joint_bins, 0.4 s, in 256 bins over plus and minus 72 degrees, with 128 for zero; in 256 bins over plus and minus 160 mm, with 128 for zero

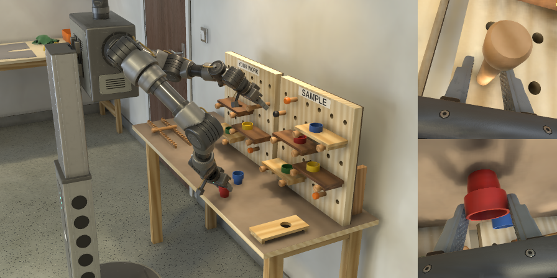R joints 42 43 -112 90 19 -25 67, 461 -222 43, 58 38 -72, -55 84 0, 48. L joints 58 -10 -62 59 -19 -75 82, 708 -82 323, 72 5 -70, -6 100 1, 34. Torso joints 923. Base. Camera -371 -2042 1076, 36 85 -38, 92 -39 -1

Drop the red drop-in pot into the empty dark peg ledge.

128 128 128 128 128 128 128 94 127 128 129 132 127 124 128 79 128 128 128 128
